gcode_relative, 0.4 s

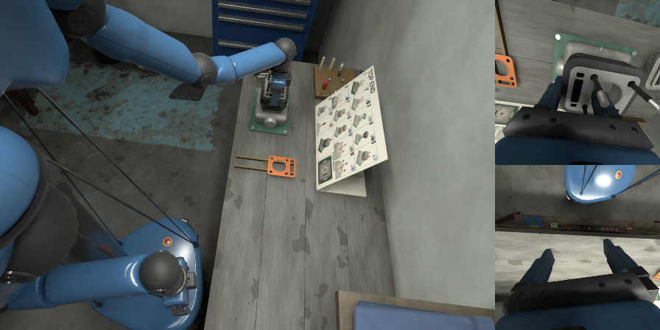R 218 -222 192, 10 0 -99, 0 100 0, 94. L 593 454 139, 1 0 -100, 24 97 0, 55. Base. Camera 292 -368 1046, 14 50 -86, 99 -14 8

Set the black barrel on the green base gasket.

T2 G91 G1 X-0.6 Y-0.7 Z-9.2 A0.0 B0.0 C0.0 S46.0
